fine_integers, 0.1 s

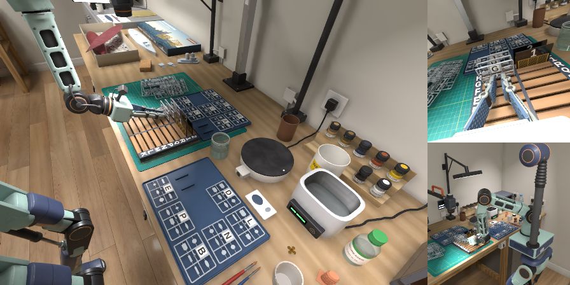R 538 208 829, 89 -1 -46, 0 -100 1, 14. Base. Camera 337 -489 1338, 42 60 -68, 85 -52 6
53781,20782,82889,26796,48,16230,1398,0,0,0

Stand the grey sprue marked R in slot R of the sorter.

52796,20381,83990,26982,43,15937,1400,10,6,0
